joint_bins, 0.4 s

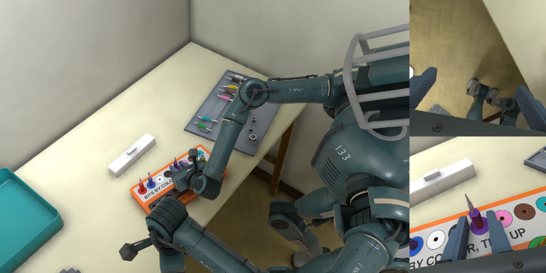R joints 95 -11 -127 69 -118 96 134, 567 -53 56, 57 -65 -50, -76 -65 0, 25. L joints 121 55 -108 83 107 -100 42, 490 352 251, 0 0 -100, 26 -97 0, 110. Torso joints 268. Base. Camera 384 666 1060, 8 -65 -76, -99 -13 1

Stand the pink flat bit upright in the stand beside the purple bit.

130 126 130 130 130 132 129 59 128 128 128 128 128 128 128 255 128 128 128 128
